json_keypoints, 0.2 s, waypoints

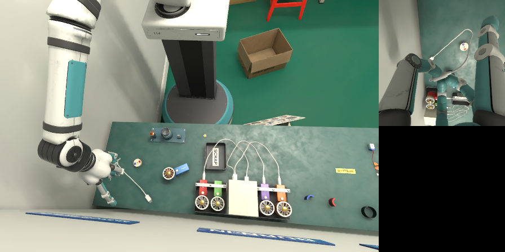R 724 -115 1020, 7 -1 -100, -68 73 -5, 9, tips 0 -14 132, 98 -31 141, 8 11 132, -6 8 132, -93 -30 143. Base. Camera 775 255 1681, -36 -18 -92, -16 98 -13
{"arm": {"points": [715.6, -113.8, 1139.5, 733.6, -125.1, 1020.5, 713.9, -104.1, 1019.0], "thumb": [0.0, -13.9, 132.1], "index": [97.8, -31.2, 141.5], "middle": [7.7, 10.6, 132.3], "ring": [-6.0, 8.3, 132.4], "little": [-93.2, -30.1, 142.7]}, "base": [0.0, 0.0, 0.000]}

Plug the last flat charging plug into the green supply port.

{"arm": {"points": [709.7, -132.7, 1183.2, 727.6, -142.2, 1064.5, 715.1, -126.6, 1063.0], "thumb": [0.0, -11.6, 130.6], "index": [101.9, -32.5, 138.4], "middle": [5.9, 8.7, 130.7], "ring": [-4.7, 6.3, 130.9], "little": [-93.3, -30.1, 142.6]}, "base": [-0.2, 0.0, 0.000]}
